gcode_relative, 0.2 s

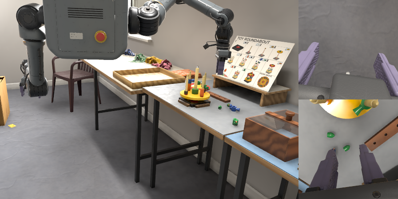R 212 -662 994, 0 0 -100, 99 -13 0, 37. L 479 454 754, 21 11 -97, 1 -99 -11, 94. Base. Camera -1173 -177 1300, 94 -7 -32, -6 -100 4

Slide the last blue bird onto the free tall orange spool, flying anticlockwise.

T1 G91 G1 X-26.2 Y-22.6 Z-27.0 A0.3 B-0.1 C-8.5 S40.5
